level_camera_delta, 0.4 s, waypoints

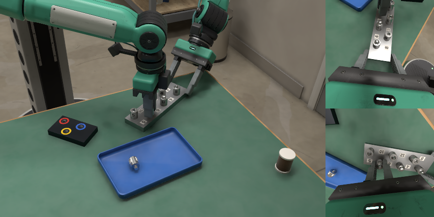R -18 558 697, 0 100 0, 28 0 96, 18. L 58 576 823, -42 71 -57, -81 0 59, 60. Camera 594, 2 62 78, 100 -2 0

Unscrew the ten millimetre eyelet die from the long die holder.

R499500499500500500515 L500500500500500500490
